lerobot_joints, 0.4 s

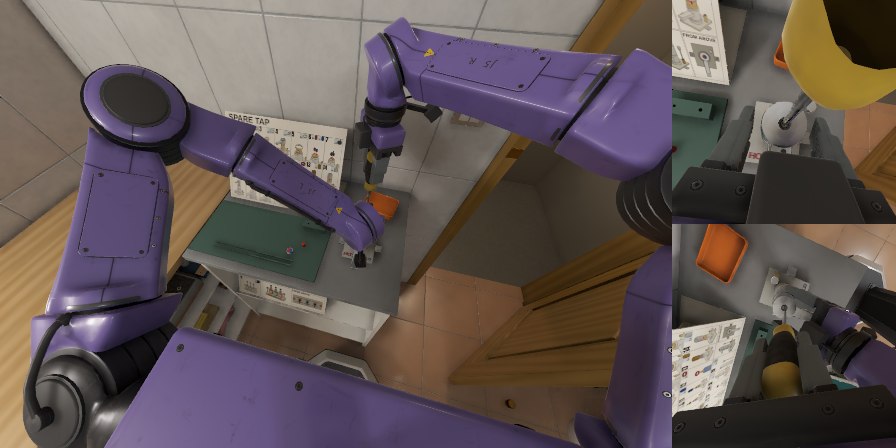R joints 129 3 64 71 102 102 84, 508 32 319, 0 1 -100, -86 -51 0, 30. L joints 123 17 52 120 -101 -71 133, 502 33 156, 66 -1 -75, -2 -100 -1, 62. Torso joints 799. Base. Head 14 54. Camera 121 18 654, 56 14 -81, 25 -97 0
{"right_j1.pos": 128.9, "right_j2.pos": 3.2, "right_j3.pos": 64.0, "right_j4.pos": 70.8, "right_j5.pos": 102.5, "right_j6.pos": 102.4, "right_j7.pos": 83.8, "right_grip.pos": 32, "left_j1.pos": 123.2, "left_j2.pos": 16.6, "left_j3.pos": 52.4, "left_j4.pos": 120.0, "left_j5.pos": -100.6, "left_j6.pos": -71.4, "left_j7.pos": 132.7, "left_grip.pos": 66, "t1.pos": 798.8, "forward.pos": 0.0, "left.pos": 0.0, "turn_left.pos": 0.0, "pan.pos": 14.2, "tilt.pos": 54.5}

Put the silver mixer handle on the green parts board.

{"right_j1.pos": 130.4, "right_j2.pos": 2.6, "right_j3.pos": 61.7, "right_j4.pos": 71.2, "right_j5.pos": 105.6, "right_j6.pos": 100.6, "right_j7.pos": 132.1, "right_grip.pos": 22, "left_j1.pos": 122.3, "left_j2.pos": 16.3, "left_j3.pos": 51.9, "left_j4.pos": 118.9, "left_j5.pos": -101.7, "left_j6.pos": -70.7, "left_j7.pos": 132.5, "left_grip.pos": 66, "t1.pos": 798.7, "forward.pos": -0.2, "left.pos": 0.0, "turn_left.pos": 0.0, "pan.pos": 14.1, "tilt.pos": 54.4}
